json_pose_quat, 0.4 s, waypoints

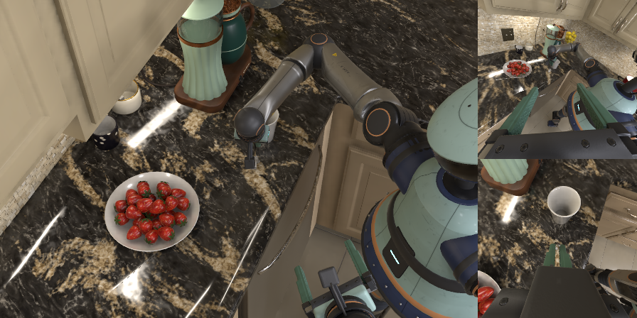R 277 -466 1034, -22 -40 -89, -87 49 0, 7. L 374 85 1412, -21 -85 -49, -93 2 37, 80. Camera 664 500 2330, -20 -57 -80, -94 35 -2
{"right": {"position": [0.277, -0.466, 1.034], "rotation": [0.203, 0.488, -0.840, 0.120], "gripper": 0.007}, "left": {"position": [0.374, 0.085, 1.412], "rotation": [0.459, 0.666, -0.547, 0.216], "gripper": 0.080}}

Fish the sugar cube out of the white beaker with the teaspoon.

{"right": {"position": [0.298, -0.431, 1.034], "rotation": [0.201, 0.482, -0.845, 0.118], "gripper": 0.000}, "left": {"position": [0.375, 0.075, 1.385], "rotation": [0.449, 0.661, -0.558, 0.221], "gripper": 0.040}}
